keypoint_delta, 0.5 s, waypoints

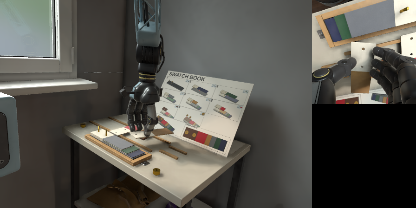R -23 286 770, 0 100 -1, -52 0 86, 33, tips 0 -30 176, 30 27 178, 0 27 177, -30 26 178. Camera 1158, 2 24 97, 100 -9 0

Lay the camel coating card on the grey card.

R433482510471500508527500493t500520493i500490497m500492498r500489497
